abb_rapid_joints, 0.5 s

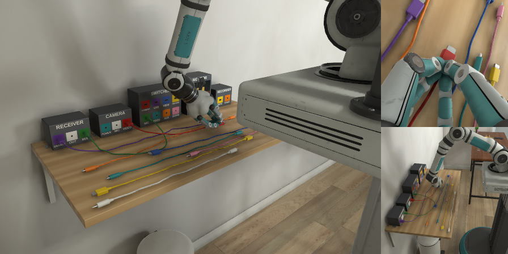R joints -7 55 102 123 -54 80, 540 -112 960, -10 -70 -71, -91 35 -22, 7, tips 0 -12 146, 4 -2 148, 7 9 147, -5 9 145, -10 -5 145. Torso joints 862. Base. Camera -161 588 1336, 71 -59 -38, -63 -77 1
MoveAbsJ [-7.0,55.5,101.6,123.2,-54.2,80.4], vmax, fine, tool0;
g_MoveTo 6.8;
Set_thumb [0.0,-12.4,146.3];
Set_index [4.1,-1.9,147.7];
Set_middle [6.8,9.0,147.1];
Set_ring [-5.1,9.2,145.3];
Set_little [-10.4,-5.4,145.0];
Set_torso [861.9];
Set_base [0.0,0.0,0.0];

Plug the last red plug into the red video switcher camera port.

MoveAbsJ [-6.9,54.3,102.1,123.5,-54.5,79.8], vmax, fine, tool0;
g_MoveTo 0.0;
Set_thumb [0.0,0.4,138.7];
Set_index [-16.0,5.3,133.7];
Set_middle [-5.9,-8.6,133.1];
Set_ring [4.0,-5.5,134.2];
Set_little [4.2,1.9,134.9];
Set_base [0.1,0.0,0.0];
